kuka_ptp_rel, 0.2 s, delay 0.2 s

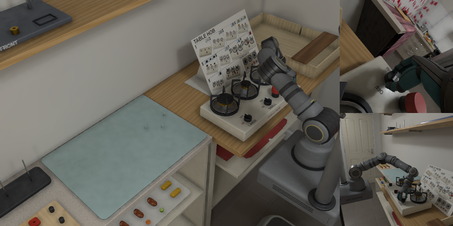R joints 1 63 -61 75 19 86 116, 355 -324 88, 0 -2 -100, -99 -14 1, 26, tips 14 18 105, 19 57 106, 3 55 106. Torso joints 585. Base. Camera -225 1034 1159, 53 -53 -66, -72 -69 -3

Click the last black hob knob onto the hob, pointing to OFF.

PTP_REL {A1 0.07, A2 0.22, A3 0.16, A4 0.06, A5 0.12, A6 -0.27, A7 0.08}
GRIP(9.7)
SET_thumb({thumb_x 0.9, thumb_y 15.0, thumb_z -7.0})
SET_index({index_x -1.0, index_y -9.3, index_z -4.1})
SET_middle({middle_x -0.2, middle_y -5.2, middle_z -1.8})
